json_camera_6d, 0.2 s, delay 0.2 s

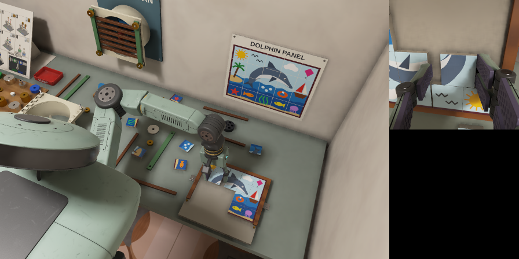R 78 167 1182, 11 69 71, -92 -21 34, 54. Base. Camera 1040, 4 -65 -76
{"arm": {"position": [0.078, 0.167, 1.182], "rotation": [-0.388, 0.689, -0.612, -0.916, -0.212, 0.342], "gripper": 0.054}, "base": [0.000, 0.000, 0.000]}

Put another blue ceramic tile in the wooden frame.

{"arm": {"position": [0.094, 0.172, 1.178], "rotation": [-0.391, 0.687, -0.612, -0.913, -0.205, 0.354], "gripper": 0.054}, "base": [0.000, 0.000, 0.000]}
